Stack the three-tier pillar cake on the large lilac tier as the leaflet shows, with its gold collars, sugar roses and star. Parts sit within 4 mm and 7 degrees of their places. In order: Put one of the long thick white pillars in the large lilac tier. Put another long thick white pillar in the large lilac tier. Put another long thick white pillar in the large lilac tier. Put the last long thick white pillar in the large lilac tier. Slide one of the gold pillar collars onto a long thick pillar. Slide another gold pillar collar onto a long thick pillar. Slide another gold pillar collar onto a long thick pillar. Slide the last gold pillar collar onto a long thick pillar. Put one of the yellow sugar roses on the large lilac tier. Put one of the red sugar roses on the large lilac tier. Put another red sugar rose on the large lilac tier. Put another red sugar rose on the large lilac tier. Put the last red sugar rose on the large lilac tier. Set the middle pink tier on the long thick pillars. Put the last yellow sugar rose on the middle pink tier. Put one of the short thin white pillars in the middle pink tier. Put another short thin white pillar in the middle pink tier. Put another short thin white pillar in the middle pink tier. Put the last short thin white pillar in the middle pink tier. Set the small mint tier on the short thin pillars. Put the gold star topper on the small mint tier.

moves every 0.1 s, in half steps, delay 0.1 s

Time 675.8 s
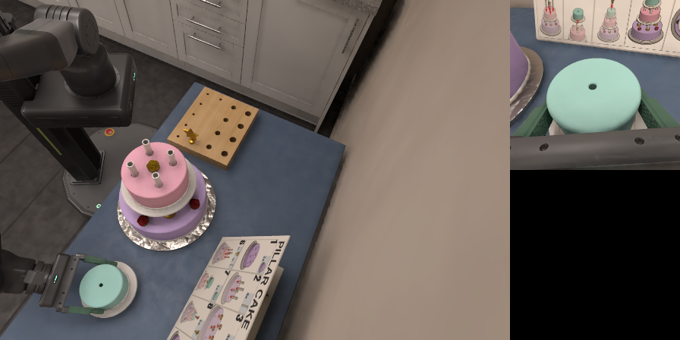C561 R435703272589546494493501400095e389600330

R500448502
R500466502
R500482500500500498500
hold
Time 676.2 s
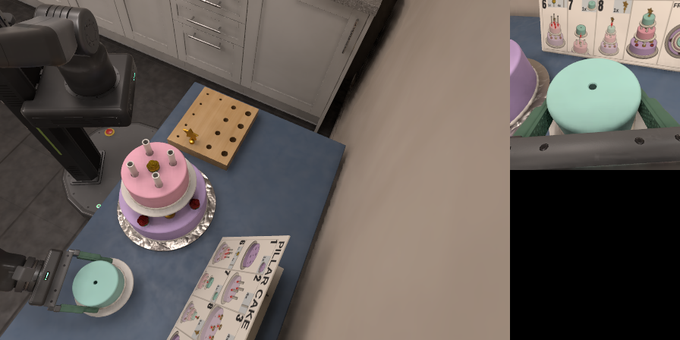C561 R435694272589546494493500400095e390593334

hold
hold
R501484504
R501468504
R503442505
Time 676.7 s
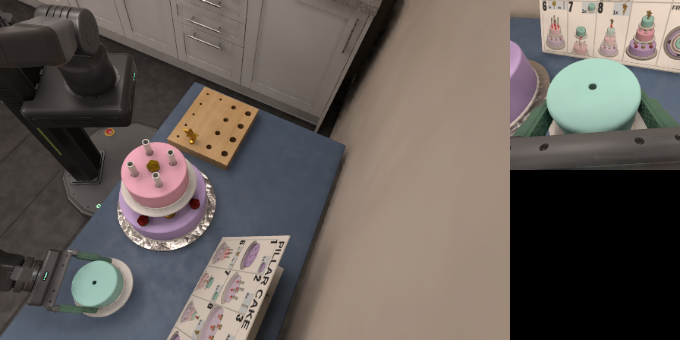C561 R435693272589545494493500400095e389592335

R504420507500498500500
R508402515
R509396522500496498500
R514398532500494498500
